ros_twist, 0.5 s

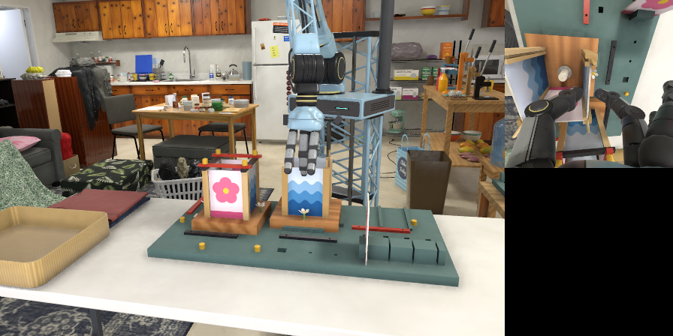R 667 314 205, 10 5 -99, 88 47 11, 20, tips 0 -23 176, 30 124 157, 0 20 178, -30 124 157. Base. Camera 1642 988 542, -71 -64 -27, -66 75 -3

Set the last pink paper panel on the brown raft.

twist: {linear: {x: 0.043, y: 0.050, z: 0.078}, angular: {x: 0.00, y: 0.00, z: -0.39}}
gripper: {position: 0.022}
thumb: {thumb_x: 0.000, thumb_y: 0.000, thumb_z: 0.000}
index: {index_x: 0.000, index_y: 0.000, index_z: 0.000}
middle: {middle_x: 0.000, middle_y: 0.000, middle_z: 0.000}
ring: {ring_x: 0.000, ring_y: 0.000, ring_z: 0.000}
cmd_vel: {linear: {x: 0.000, y: 0.000}, angular: {z: 0.000}}
